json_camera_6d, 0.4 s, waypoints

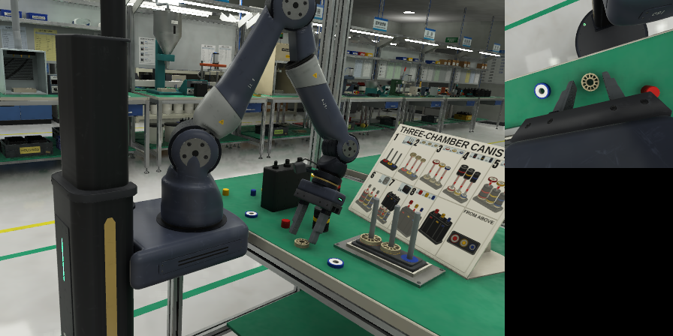R 121 155 959, -40 92 -5, -64 -24 73, 52. Base. Camera 413, 7 -97 -25
{"arm": {"position": [0.121, 0.155, 0.959], "rotation": [-0.655, -0.323, -0.683, -0.641, -0.240, 0.729], "gripper": 0.052}, "base": [0.000, 0.000, 0.000]}

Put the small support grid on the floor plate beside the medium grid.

{"arm": {"position": [0.120, 0.168, 0.962], "rotation": [-0.655, -0.323, -0.683, -0.641, -0.240, 0.729], "gripper": 0.052}, "base": [0.000, 0.000, 0.000]}
